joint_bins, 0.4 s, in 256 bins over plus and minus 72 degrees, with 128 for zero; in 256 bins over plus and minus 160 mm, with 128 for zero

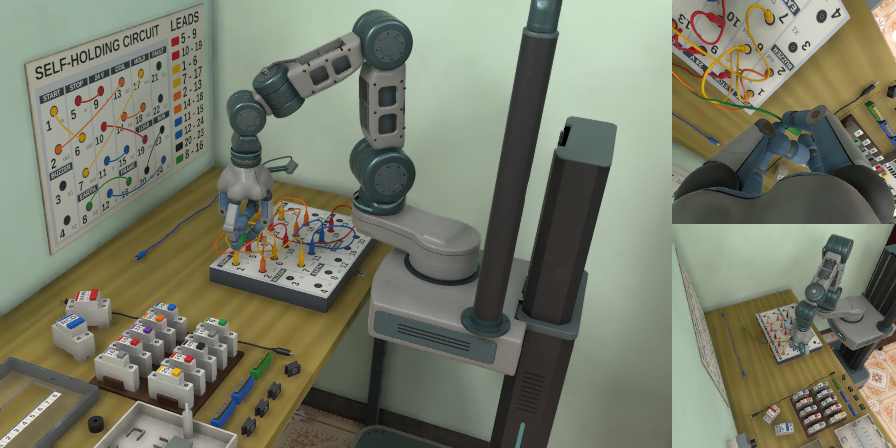R joints 15 -52 -2 128 4 55 -57, 451 112 124, 1 -4 -100, -1 100 -4, 0, tips 0 28 121, 10 0 156, 0 43 158, -11 0 156. Torso joints 587. Base. Camera -161 1314 870, 29 -83 -47, -93 -36 6

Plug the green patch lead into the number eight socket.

156 94 101 153 125 128 136 0 128 128 128 128 128 128 128 128 128 128 128 128 128 128 128 128
